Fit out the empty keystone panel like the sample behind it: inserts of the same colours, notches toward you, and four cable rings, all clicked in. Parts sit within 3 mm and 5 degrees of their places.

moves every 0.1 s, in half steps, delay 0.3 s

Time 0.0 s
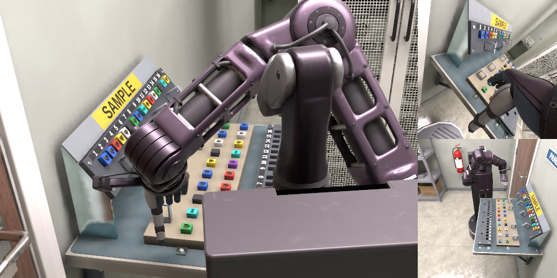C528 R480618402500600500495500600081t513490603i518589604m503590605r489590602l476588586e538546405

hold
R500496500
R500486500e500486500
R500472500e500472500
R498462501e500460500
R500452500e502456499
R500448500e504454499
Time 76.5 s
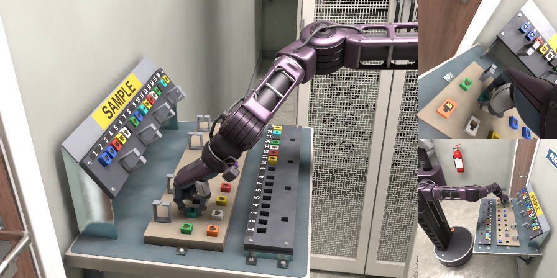C528 R490640437500600500402500519007t513526604i513554605m506537560r492534553l483533548e558575480

R538464531m500500497r500500498l500500498e516464547
R561480553e527470571
R576492568e541478590
R584496574t500508498i501491498m500500498r500501498l500501499e547484591
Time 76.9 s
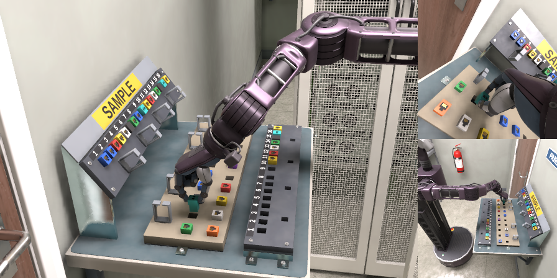C528 R492632438500600500402500519007t513526604i513554605m506537557r492534551l482533546e559569483

R586500573e555488590
R586500573e559492583
R586500573e567494581
R586500573e575496578
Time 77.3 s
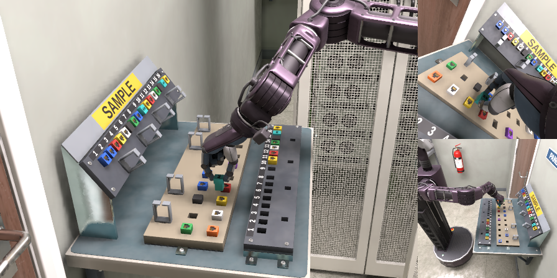C528 R506629451499600500402500519007t513526604i513554605m506537554r492534549l482533544e566564500

R577504565r500501499l500501499e571502565
R564510555e562506551
R543516535
R521522517
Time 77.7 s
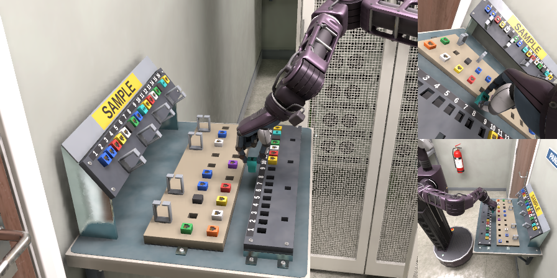C528 R524629467499600499402500519007t512526604i513554605m506537553r492534548l482534544e581563518

R507518502
hold
R499502498
hold
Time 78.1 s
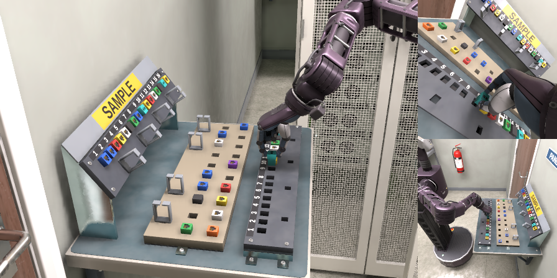C528 R533633476500600500402500519007t512526604i513554605m506537553r492535547l482535543e590565526

hold
R501500498501500502500
R501502498499500504500
R502506499
R502508499499500502500
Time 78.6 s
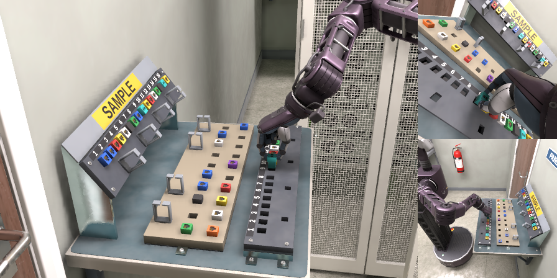C528 R533634476500600500402500519007t512526604i513554605m506537553r492535547l482535543e590566526

R499510498
R501512498
R501512498
R501510498
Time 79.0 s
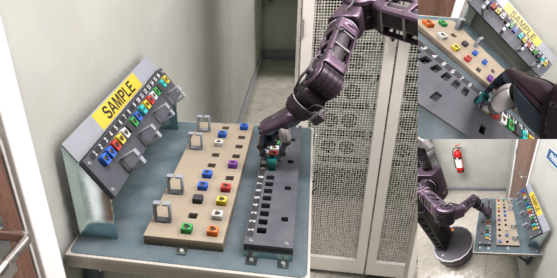C528 R533635476498600499402498519007t512526604i513554605m506537553r492535547l482535543e590567526

R499510498
R499510498
R501506498
hold
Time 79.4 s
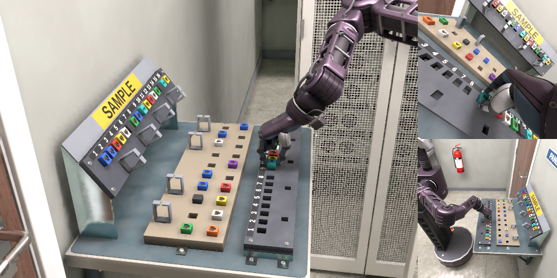C528 R533638476498600499402498519007t512526604i513554605m506537553r492535547l482535543e590569526

hold
hold
R500500500t501504499i501496499
R500502500t500499500i500499500
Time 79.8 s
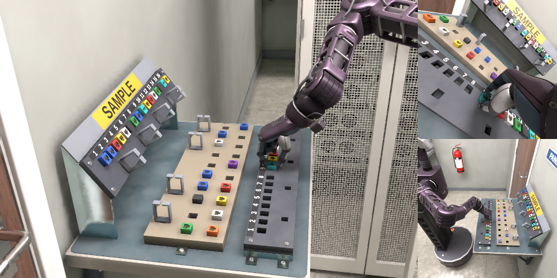C528 R533639476498600499402498519007t512526604i513554605m506537553r492535547l482535543e590570526

Rt500498500i500502500
R501500498t500496500i500504500
R499492498501500498500t500493500i500507500m500500502r500500501l500500501
R497482497503500495500i500505500m500500505r500500503l501498502
R491480498t500496500r500499503l500499504
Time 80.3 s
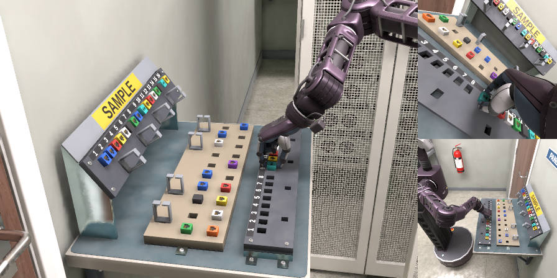C528 R533639476498600499402498519010t513524604i513556606m506537553r492535547l482535543e590570526

R485482500t500499500m500500505r500499506l500499503
R480490504m499500505r500499504
R476498505r500499504l500500501
R482510503r500500502l500500501
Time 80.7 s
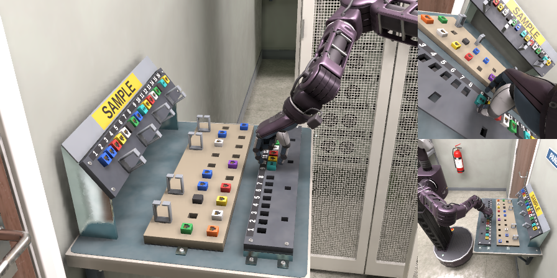C528 R532636476500600500402500519018t512518604i513561606m506537558r492535550l482533546e589568525

R488518501m500500501l500500501e493502496
R496522499i500499500l500500501
R498530501l501500503
R501530502t501503500
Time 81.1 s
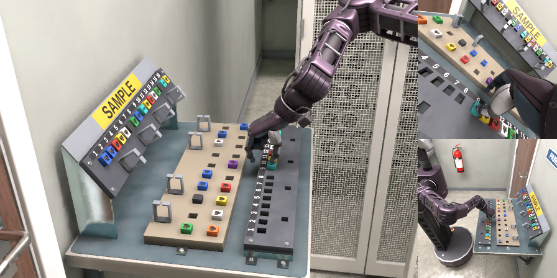C528 R528636477500600500402500519020t512517605i513561606m505537562r492534555l482533547e588568525

hold
R499528502t502503501
Rt502503501
R499526502
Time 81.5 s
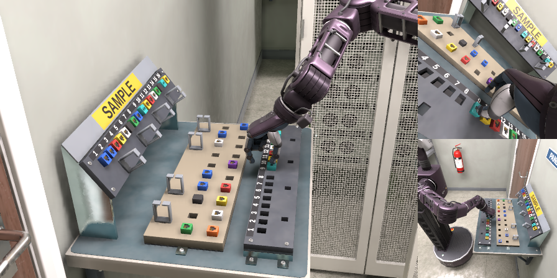C528 R527637477500600499402500519020t511517604i513561606m505537562r492534555l482533550e587567524

R499512502
R497496503t502504501i500498500
R494490508t501504500i500494499l500500499
R490486517t500509498i501489498m500500497r500500498l500500498
R487488533t499500500i499500500m500500501r499500500l500499500
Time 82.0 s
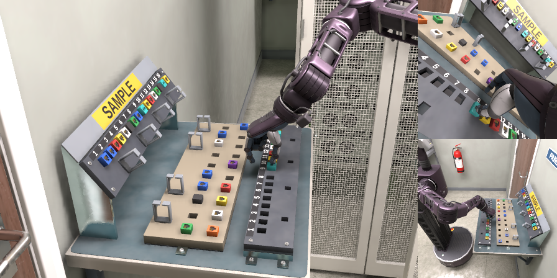C528 R527637477501600499402501519019t513517605i513561606m505537562r492534555l482533550e587567524

R478492548i499504500m500500501r500500501
R468498563i499506501l500500501
R461500576t500498500e515494508
R459500583
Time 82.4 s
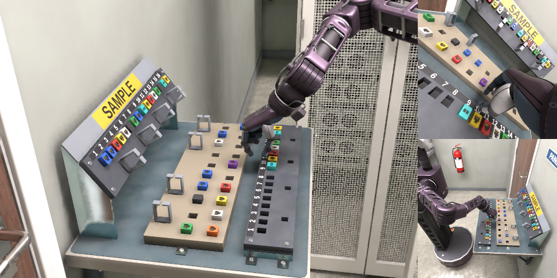C528 R525635483500600500402500519011t513522604i513555605m505537561r492534554l482533550e589566525

R459498583
R461498582
R463498579
R466498568
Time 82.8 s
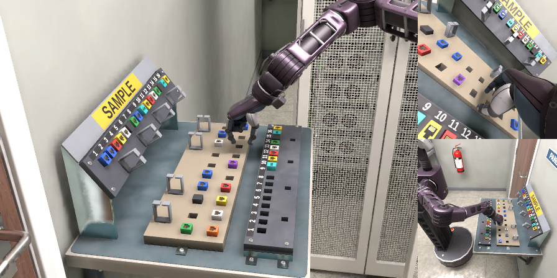C528 R516635499500600500402500519016t512520605i512559605m505537562r492534556l482533550e593565527

R474500553
R483504534
R489506520
R496504509
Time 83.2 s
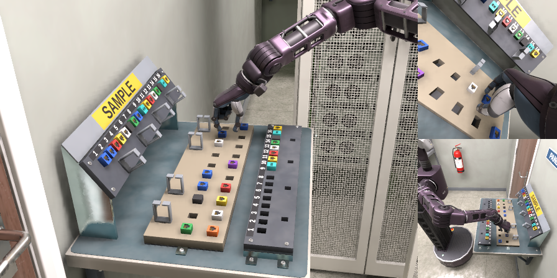C528 R509635515500600500402500519016t512519605i512559605m505537562r492534556l482533550e593566528

hold
R501498498
hold
hold
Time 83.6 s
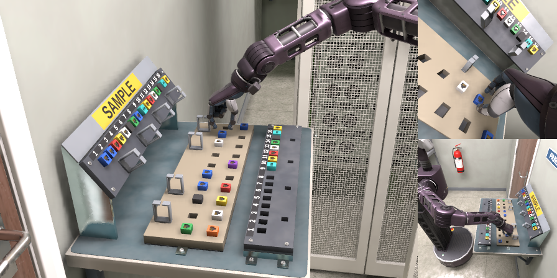C528 R506636520500600500402500519016t512519605i512559605m505537562r492534556l482533550e591568527

hold
R501514498e495502497
R501526496
R501524496
R501516498
hold
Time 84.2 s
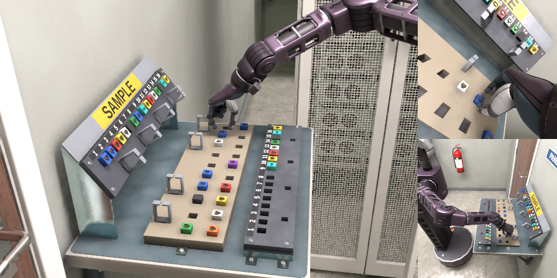C528 R506637520500600500402500519016t512519605i512559605m505537562r492534556l482533550e591568527

hold
hold
Rt500506500i500494500
hold
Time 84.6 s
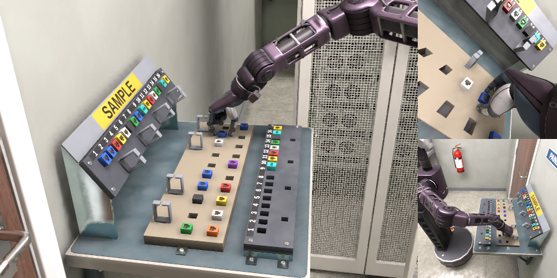C528 R506641519500600500402500519016t512519605i512559605m505537562r492534556l482533550e590570526

Ri500494500
Rt500504500i501493500
Rt500501499i500496499
Rt500506498i501492497m500500499r500500499l500500499
Rt501510497i502490496m500500497r500500497l500500498
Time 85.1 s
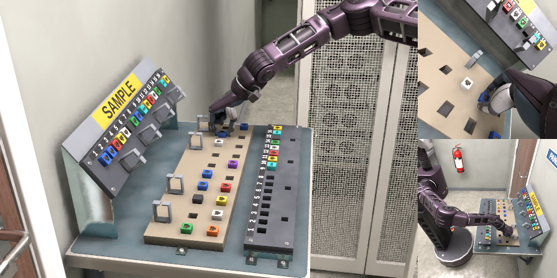C528 R506641519500600500402500519009t513524605i512555606m505537562r492534556l482533550e590570526

Rl501500498
R503494497m500500497l501500498
R501488498m500500497r500500498l501500498
R501476498i501491498r500500498l500500498
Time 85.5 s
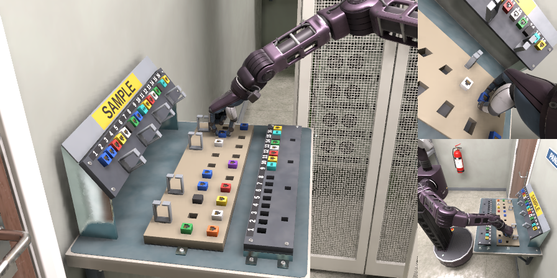C528 R506641519500600500402500519008t513525604i513553605m505537561r492534555l482533549e590570526

R501466498m500500497r500500498l500500498
R505460490
R510456478t501508498m500500498r499500498l500500498
R522462454m500500498r499500498
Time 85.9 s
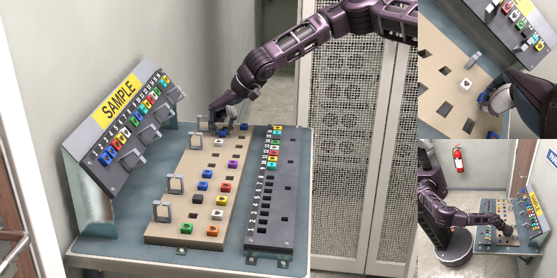C528 R506639519500600500402500519007t513525604i513553605m505537558r492534552l483533547e590569526

R537478425e514474504
R546490406m500500498r500501498l500501499
R547496397
R547498397
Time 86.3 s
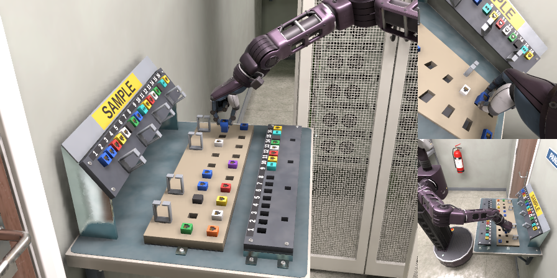C528 R509631515500600500402500519008t513525604i513553606m505537555r492534550l482533545e593565528

R547500397
R548500399m500501499r500501499l500501499
R550500398e466492475
R544504408
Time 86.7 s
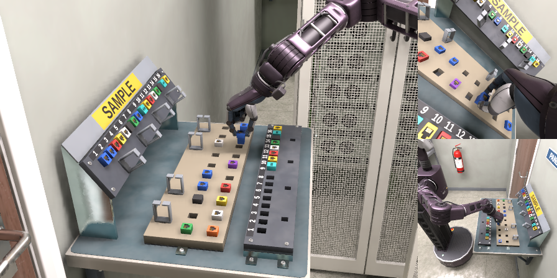C528 R518630494500600500402500519008t513525604i513553606m505537553r492535548l482534544e593562527

R536510423
R524516447
R513520473
R505518490
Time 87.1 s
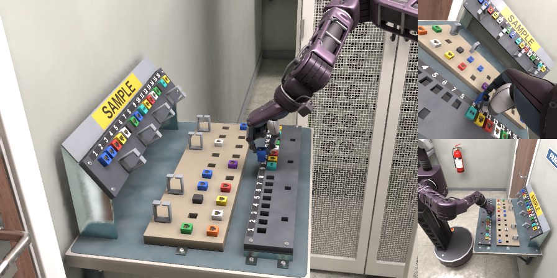C528 R528630474499600500402499519008t513525604i513553606m505538552r492535547l482535543e586561522

hold
hold
hold
R500500500
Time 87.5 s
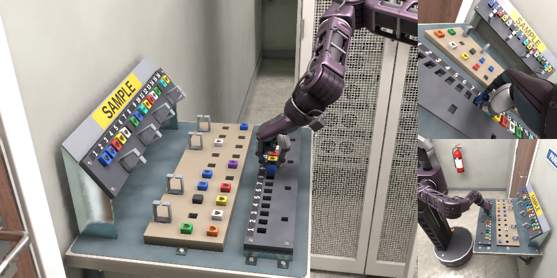C528 R532634467500600500402500519008t513525604i513553606m505538552r492535547l482535543e582564519

R498502501
R500506500501498502500
R499508498
R501510498
R501512498
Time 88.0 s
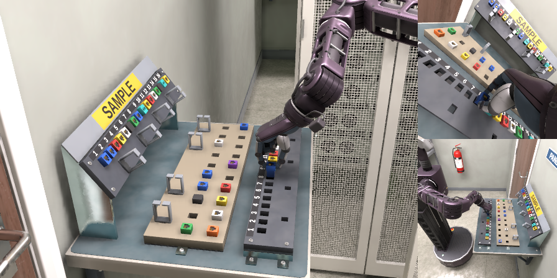C528 R531634467500600500402500519008t513525604i513553606m505538552r492535547l482535543e582565520

R501512498
R501510498
R501510498
R501510498
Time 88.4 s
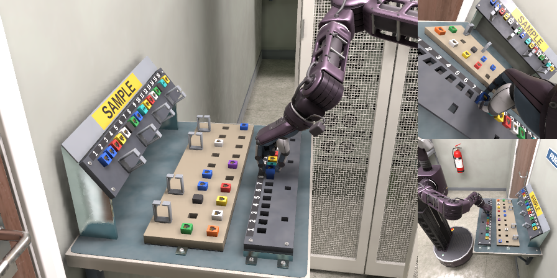C528 R531636467499600500402499518008t513525604i513553606m505538552r492535547l482535543e582566520

R501506498
R501502498
hold
hold
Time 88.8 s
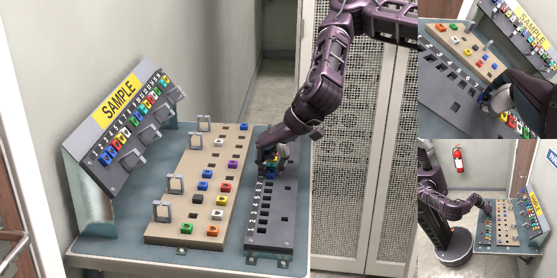C528 R531639467499600500402499519008t513525604i513553606m505538552r492535547l482535543e582568519

R501500498t501505499i501495499
R501502498t500501500i500499500
Rt500498500i500502500
R499498498t500496500i500504500
R499492498499502498500t500493500i500507500m500500502r500500501l500500501
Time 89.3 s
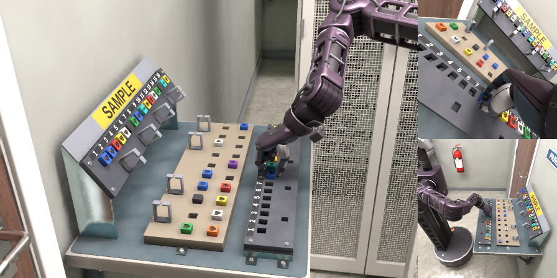C528 R531639467499600500402499518008t513525604i513554606m505538552r492535547l482535543e581568519

R498482499m500499506r500500503l501498502
R492480500t500497500m500498506r500499503l500498505
R486482502i500501499m500499506r500499506l500499503e499480498
R480488504m500500505r500499504l500500502
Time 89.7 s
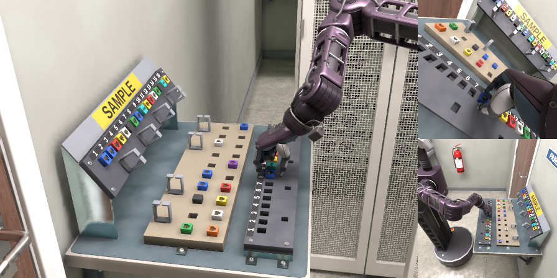C528 R531638467500600500402500519016t513520604i513559606m505538553r492535548l482535543e581568519

R478498504r500500503l501500501
R482510503r500500502l500500501
R490518501l500500501
R496522501l500500501
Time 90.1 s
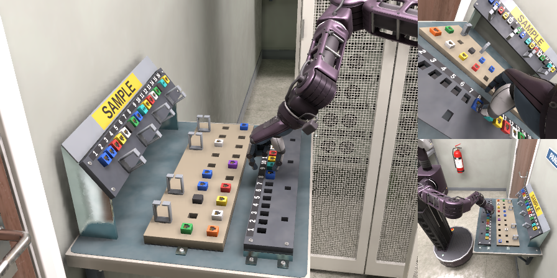C528 R528636468500600500402500519018t513518604i513561605m505536561r492534553l482533547e581565519

R500528500t500501500r500500501l501500502
R500530500t500502500l500500501
Rl500500501
hold
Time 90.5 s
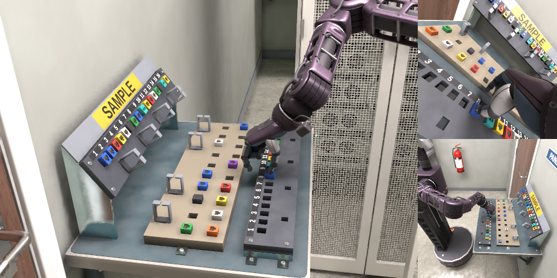C528 R526637468500600499402500519020t512517604i513561605m505537562r492534555l482533548e580566518

Rt501502501
R499526502
R499512502t502502502
R498496501t502503501i500498500
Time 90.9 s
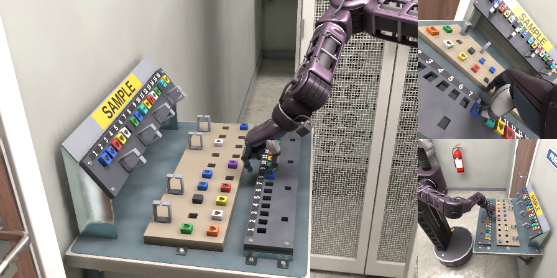C528 R526637468500600499402501519019t512517603i513561605m505537562r492534555l482533550e580566518

R490490493t501503500i500496500
R482486480t500509498i500491499m500500497r500500497l501500498
R470488461t500508498i501491498e467492464
R459494445t499498500i499502500m500500501r500500501l500500501e453496447
R442498429m500500502r500500502e445502433
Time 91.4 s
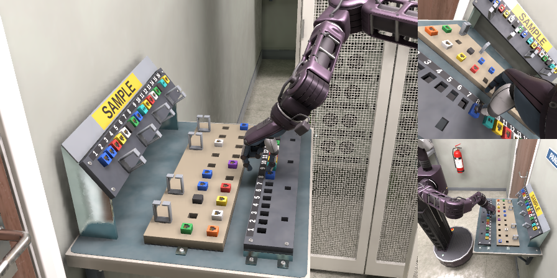C528 R525636468501600499402501519016t513519605i513560605m505537562r492534555l482533550e580566518

R431500418e441506417
R427500413i500502501m500500501
R426498411
R426498411
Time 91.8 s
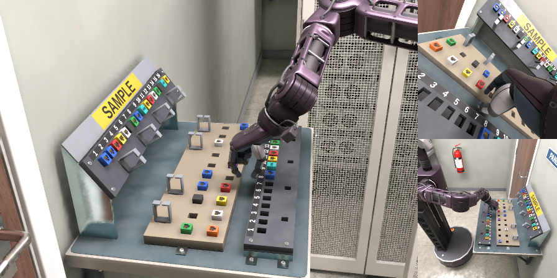C528 R516635458500600500402500519012t513522604i513557605m506537561r492534555l482533549e571565507

R429498414
R439500426e476516409
R452500441
R467502459
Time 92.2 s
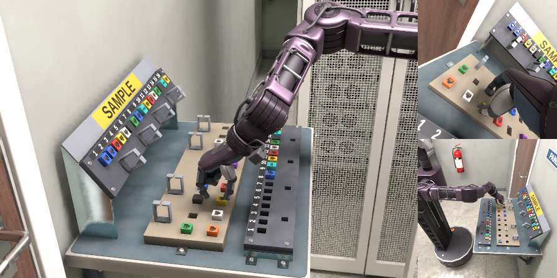C528 R500635439501600500402501519016t512519604i513559606m506537562r492534555l482533550e560568487

R481506476
R491504490
hold
R502500499
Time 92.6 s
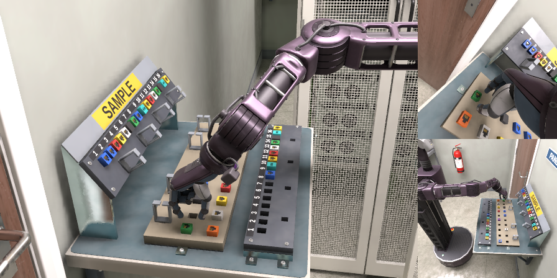C528 R489635426501600500402501519016t512519604i513559606m506537562r492534555l482533550e556572471

hold
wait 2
R499512498
R499526498e502538501
R501526498e504546505
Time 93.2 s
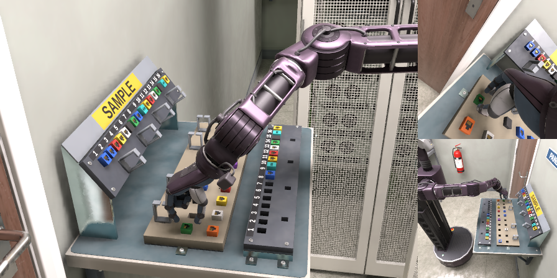C528 R488636425500600500402500519016t512519604i513559606m506537562r492534555l482533550e556573469

R502516499e503528503
R502506499e503512503
hold
hold
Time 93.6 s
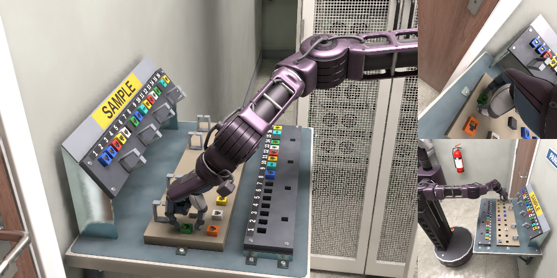C528 R488640425500600500402500519016t512519604i513559606m506537562r492534555l482533550e556579469

Rt500505501i500494500
hold
Rt500505500i500494500
Rt500506500i500493500
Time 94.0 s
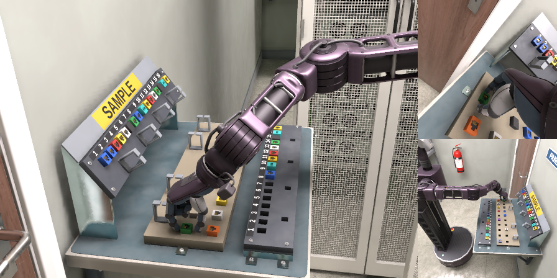C528 R488641425500600500402500519016t512519604i513559606m506537562r492534555l482533550e556581469

Rt500506500i500498500
Rt501503499i501495499
Rt501508498i501491497m500500498r500500499l501500499
Rt501509497i502488496m500500497r500500497l501500498
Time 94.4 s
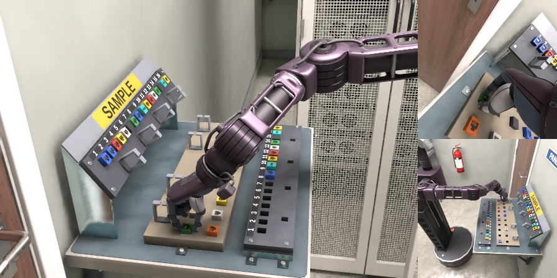C528 R487641425500600500402500519009t512524605i512554606m506537562r492534555l482533550e556581469

hold
R502492499t501511497i502488497m500500497l500500498
R504482499i502489497m500500497r500500498l500500498
R501470498r500500498
R504464499
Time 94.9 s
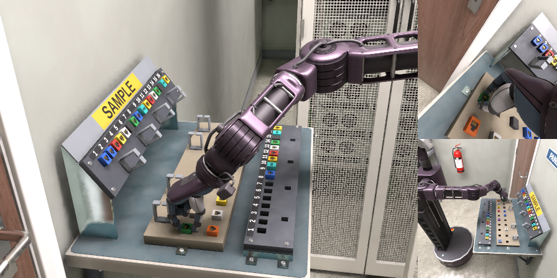C528 R487641425500600500402500519007t512525605i513553606m506537560r492534553l483533548e556581469

R514460506m500500497r500500498l500500498
R526458519
R547472541
R569486557m500500498r500501498l500501498
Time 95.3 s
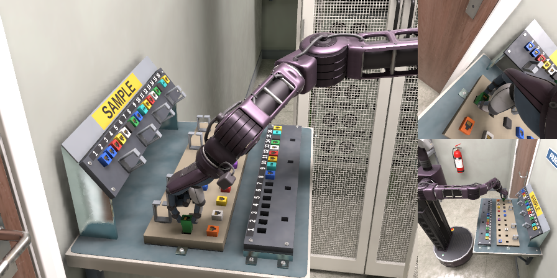C528 R488635425500600500402500519007t512525605i513553606m506537557r492534551l482533546e556578470

R581494566
R584498567e536458588
R583500565e539440576
R586500567m500501499r499501499l500501499e544446573
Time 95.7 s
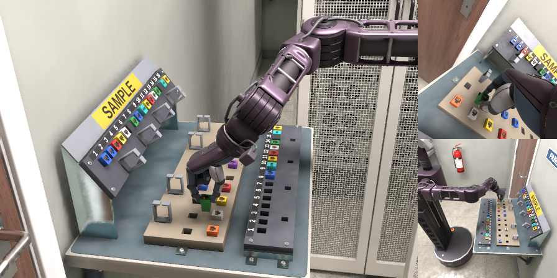C528 R499630435499600500402499519007t512525605i513553606m506537554r492534549l482534544e559573484

R584500567e548470573
R581502566e552488572
R570508557
R554514543
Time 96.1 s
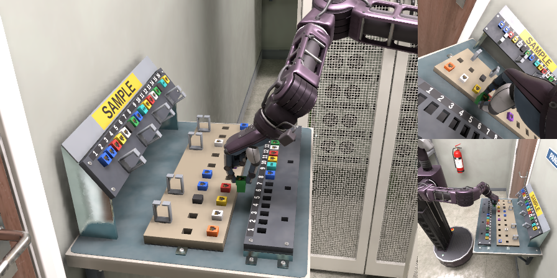C528 R516629449499600500402499519008t512525605i513553606m506537553r492535548l482535543e567564501

R531520522
R514522506
hold
R499504498
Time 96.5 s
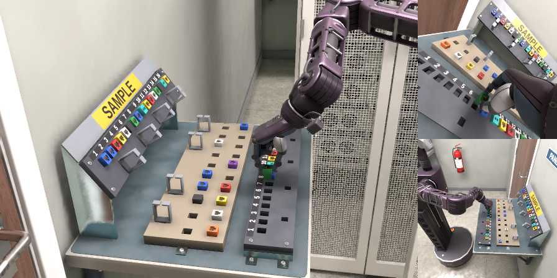C528 R529631460499600500402499519008t512525605i513553606m506538552r491536547l482535543e577563514

hold
R501500498
hold
R501500496501502502500
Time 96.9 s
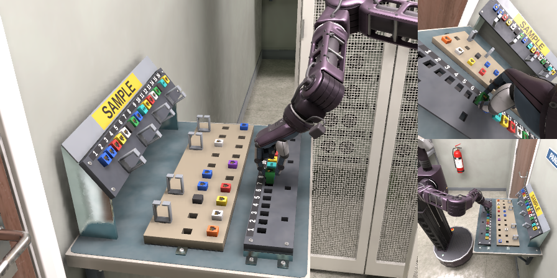C528 R530634461500600500402500519008t512525605i513553606m506538552r491536547l482535543e578565515

R499504496501502504500
R499508498
R502510499
R502510499
R501510498
